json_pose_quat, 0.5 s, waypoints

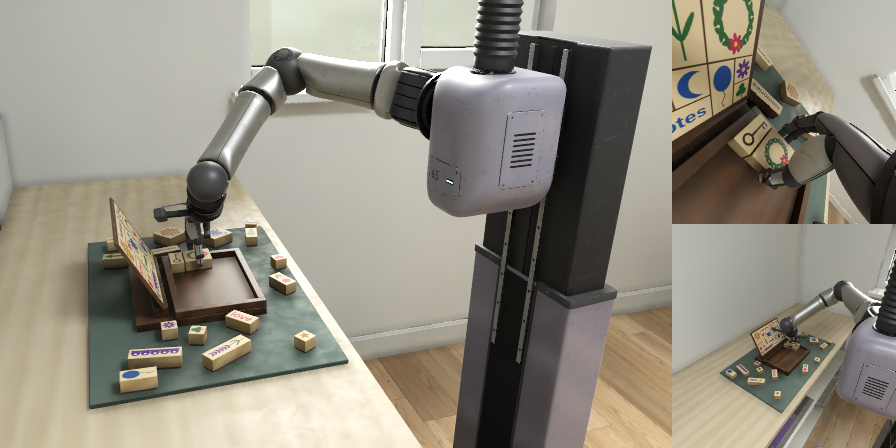R 441 -343 49, 0 0 -100, -9 -100 0, 48, tips 12 8 105, 20 69 106, 5 68 105, -8 35 49. Base. Camera 702 812 580, -41 -84 -37, -90 43 3
{"arm": {"position": [0.441, -0.343, 0.049], "rotation": [0.000, 0.999, -0.044, -0.001], "gripper": 0.048, "thumb": [0.012, 0.008, 0.105], "index": [0.020, 0.069, 0.106], "middle": [0.005, 0.068, 0.105], "ring": [-0.008, 0.035, 0.049]}, "base": [0.000, 0.000, 0.000]}

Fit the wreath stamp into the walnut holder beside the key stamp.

{"arm": {"position": [0.440, -0.342, 0.050], "rotation": [0.001, 0.999, -0.048, 0.000], "gripper": 0.059, "thumb": [0.012, 0.003, 0.105], "index": [0.020, 0.074, 0.106], "middle": [0.005, 0.074, 0.106]}}
